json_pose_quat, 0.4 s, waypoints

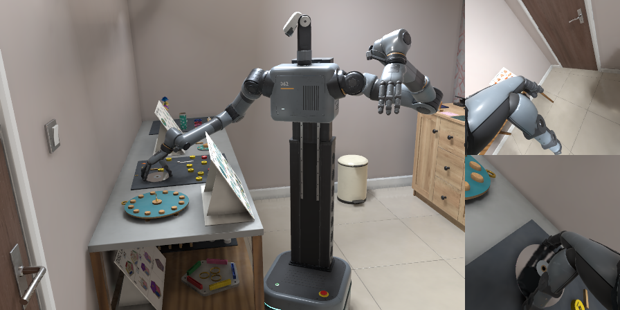R 257 -695 21, -1 -2 -100, 60 -80 1, 96, tips 17 -19 118, 29 110 122, 6 113 122, -18 106 121. L 476 375 451, 0 0 -100, -100 0 0, 96, tips 17 13 122, 29 -106 123, 6 -107 125, -18 -107 121. Base. Camera 1896 460 736, -87 -39 -30, -39 92 -5
{"right": {"position": [0.257, -0.695, 0.021], "rotation": [0.006, 0.948, 0.317, -0.009], "gripper": 0.096, "thumb": [0.017, -0.019, 0.118], "index": [0.029, 0.110, 0.122], "middle": [0.006, 0.113, 0.122], "ring": [-0.018, 0.106, 0.121]}, "left": {"position": [0.476, 0.375, 0.451], "rotation": [0.000, 0.707, -0.707, 0.000], "gripper": 0.096, "thumb": [0.017, 0.013, 0.122], "index": [0.029, -0.106, 0.123], "middle": [0.006, -0.107, 0.125], "ring": [-0.018, -0.107, 0.121]}, "base": [0.000, 0.000, 0.000]}

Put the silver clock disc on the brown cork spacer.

{"right": {"position": [0.257, -0.695, 0.032], "rotation": [0.006, 0.948, 0.317, -0.010], "thumb": [0.017, -0.018, 0.119], "index": [0.030, 0.106, 0.123], "middle": [0.006, 0.112, 0.122], "ring": [-0.018, 0.105, 0.121]}}
